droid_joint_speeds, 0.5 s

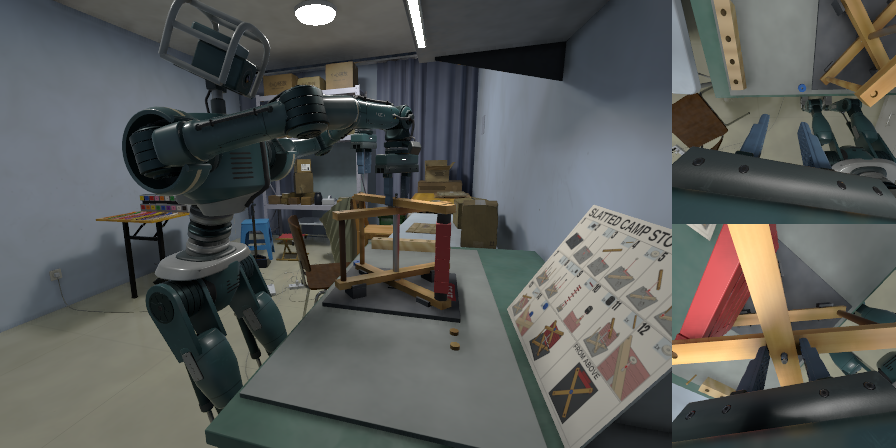R joints 103 -9 -96 57 105 -91 -74, 488 102 264, -1 -1 -100, -65 -76 1, 43. L joints 125 79 -100 118 -72 109 27, 340 360 337, 0 0 -100, -24 -97 0, 41. Torso joints 424. Base. Camera 607 -764 375, -31 93 -19, 95 31 -3

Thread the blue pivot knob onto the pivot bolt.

[0.16, 0.13, 0.06, 0.12, 0.11, -0.12, 0.01, 0.61, -0.21, 0.06, -0.11, 0.20, -0.18, -0.27, 0.09, 0.63, 0.001, 0.000, 0.000, 0.000]
